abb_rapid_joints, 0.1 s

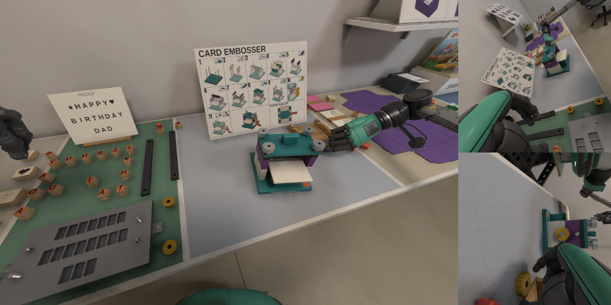R joints 91 60 -81 58 -41 90 29, 584 -347 24, 47 44 -77, -67 74 2, 30, tips 15 15 125, 15 78 126, 6 43 74, -10 40 66, -21 39 60. L joints 147 110 -91 130 127 -87 -21, 329 302 243, 8 -12 -99, -58 80 -15, 33, tips 16 -23 124, 23 -71 126, 6 -70 125, -10 -40 66, -21 -39 60. Torso joints 150. Base. Head 0 32. Camera 198 0 388, 69 0 -72, 0 -100 0
T_ROB_R: MoveAbsJ [90.6,60.4,-81.2,58.5,-41.3,89.8,28.5], vmax, fine, tool0;
T_ROB_R: g_MoveTo 30.2;
T_ROB_R: Set_thumb [15.1,15.3,125.0];
T_ROB_R: Set_index [14.8,77.9,125.6];
T_ROB_R: Set_middle [6.4,43.2,73.8];
T_ROB_R: Set_ring [-9.6,40.4,66.1];
T_ROB_R: Set_little [-21.4,39.2,59.8];
T_ROB_L: MoveAbsJ [146.9,109.9,-90.5,130.3,126.9,-87.2,-21.0], vmax, fine, tool0;
T_ROB_L: g_MoveTo 32.8;
T_ROB_L: Set_thumb [15.5,-22.8,124.4];
T_ROB_L: Set_index [23.4,-70.9,125.7];
T_ROB_L: Set_middle [6.3,-70.3,125.3];
T_ROB_L: Set_ring [-9.9,-40.2,65.8];
T_ROB_L: Set_little [-21.4,-39.2,59.7];
Set_torso [149.7];
Set_base [0.0,0.0,0.0];
Set_head [-0.1,31.7];

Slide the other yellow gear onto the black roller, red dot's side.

T_ROB_R: MoveAbsJ [90.5,59.8,-83.0,57.7,-40.4,88.8,27.0], vmax, fine, tool0;
T_ROB_R: g_MoveTo 30.4;
T_ROB_R: Set_thumb [15.2,15.4,125.0];
T_ROB_R: Set_index [14.9,77.2,125.5];
T_ROB_R: Set_middle [6.4,43.2,73.9];
T_ROB_R: Set_ring [-9.6,40.4,66.2];
T_ROB_R: Set_little [-21.2,39.2,59.9];
T_ROB_L: MoveAbsJ [147.0,109.9,-90.4,130.3,127.0,-87.2,-20.9], vmax, fine, tool0;
T_ROB_L: Set_thumb [15.5,-22.8,124.9];
T_ROB_L: Set_index [24.2,-71.2,125.9];
T_ROB_L: Set_middle [5.5,-70.3,125.6];
T_ROB_L: Set_ring [-9.9,-39.8,66.1];
T_ROB_L: Set_little [-21.2,-39.2,59.9];
Set_base [-0.1,0.2,0.0];
Set_head [0.0,31.7];
